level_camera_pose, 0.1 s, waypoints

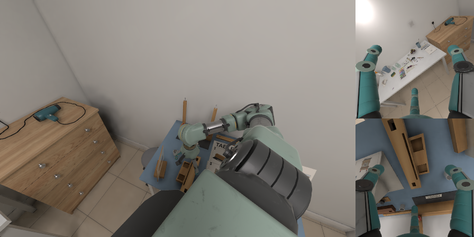R 69 655 377, 8 99 8, -36 -4 93, 138, tips 0 -77 147, 66 38 146, -67 38 146. L -538 123 -396, -76 30 57, 61 4 79, 142, tips 0 82 147, 71 -41 147, -71 -41 147. Base. Head -48 43. Camera 788, 0 68 73, 100 0 0
R517664344508599508464496593138t500500500i500500500m500500500 L365531151424530557561504579142t500500500i500500500m500500500 B500500500 E500500

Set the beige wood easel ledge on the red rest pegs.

R518675338501600502483499599138m501500500 B500500501 E505498
